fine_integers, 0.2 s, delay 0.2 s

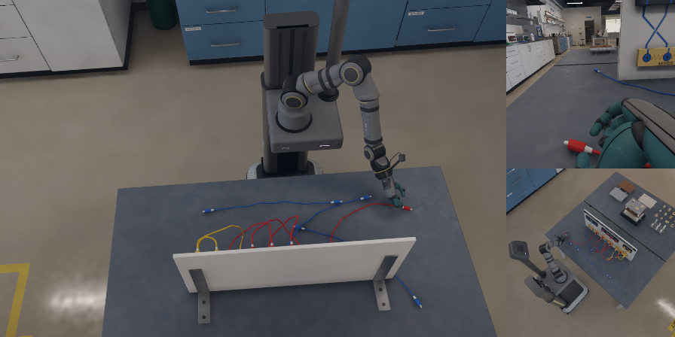R 447 369 31, 26 69 -68, 94 -35 0, 14, tips 14 21 90, 14 58 92, 5 36 63. Base. Camera 1251 -184 1574, -54 0 -84, 6 100 -3
44738,36944,3095,-20784,-14353,-9046,1418,1396,2058,9039,1437,5829,9163,503,3642,6271,0,0,0

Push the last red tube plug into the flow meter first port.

46699,38063,568,-20788,-14342,-9037,1415,1472,2070,9038,1434,5822,9166,490,3655,6219,-2,6,0
